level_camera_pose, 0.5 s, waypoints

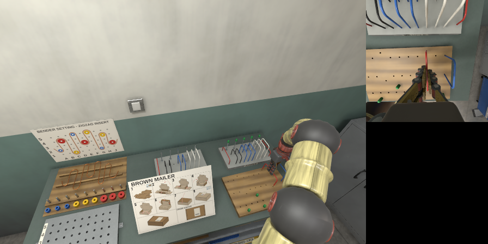R 535 927 588, 0 100 0, 97 0 25, 3. Base. Camera 1898, 0 67 74, 100 0 0
R634732397500600500597500525003 B500500500

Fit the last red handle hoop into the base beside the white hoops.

R613717397500600499597500525000
